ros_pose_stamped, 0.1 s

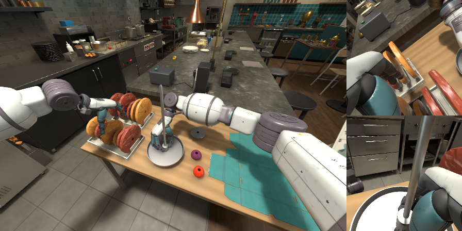R 605 94 54, -34 -23 -91, -57 82 0, 24, tips 22 32 153, 30 76 155, 6 78 154. L 641 361 182, 1 0 -100, -94 35 -1, 119, tips 21 14 152, 30 -130 153, 6 -130 155. Base. Head 6 41. Camera 222 9 623, 75 8 -66, 10 -99 0
right_pose: {position: {x: 0.6054, y: 0.0939, z: 0.0540}, orientation: {x: 0.295, y: -0.932, z: 0.061, w: 0.200}}
right_gripper: {position: 0.0245}
right_thumb: {thumb_x: 0.0217, thumb_y: 0.0321, thumb_z: 0.1531}
right_index: {index_x: 0.0299, index_y: 0.0762, index_z: 0.1551}
right_middle: {middle_x: 0.0059, middle_y: 0.0779, middle_z: 0.1540}
left_pose: {position: {x: 0.6408, y: 0.3612, z: 0.1821}, orientation: {x: -0.569, y: 0.822, z: -0.004, w: 0.002}}
left_gripper: {position: 0.1190}
left_thumb: {thumb_x: 0.0212, thumb_y: 0.0136, thumb_z: 0.1519}
left_index: {index_x: 0.0297, index_y: -0.1303, index_z: 0.1533}
left_middle: {middle_x: 0.0058, middle_y: -0.1298, middle_z: 0.1545}
base: {forward: 0.0000, left: 0.0000, turn_left: 0.000}
head: {pan: 0.101, tilt: 0.720}

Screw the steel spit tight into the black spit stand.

right_pose: {position: {x: 0.6076, y: 0.0937, z: 0.0540}, orientation: {x: 0.124, y: -0.970, z: 0.024, w: 0.208}}
right_gripper: {position: 0.0099}
right_thumb: {thumb_x: 0.0242, thumb_y: 0.0615, thumb_z: 0.1441}
right_index: {index_x: 0.0290, index_y: 0.0539, index_z: 0.1470}
right_middle: {middle_x: 0.0065, middle_y: 0.0684, middle_z: 0.1503}
left_pose: {position: {x: 0.6407, y: 0.3608, z: 0.1824}, orientation: {x: -0.569, y: 0.822, z: -0.003, w: 0.002}}
left_thumb: {thumb_x: 0.0213, thumb_y: 0.0137, thumb_z: 0.1521}
left_index: {index_x: 0.0296, index_y: -0.1303, index_z: 0.1536}
left_middle: {middle_x: 0.0059, middle_y: -0.1300, middle_z: 0.1545}
base: {forward: 0.0000, left: 0.0002, turn_left: 0.000}
head: {pan: 0.103, tilt: 0.720}
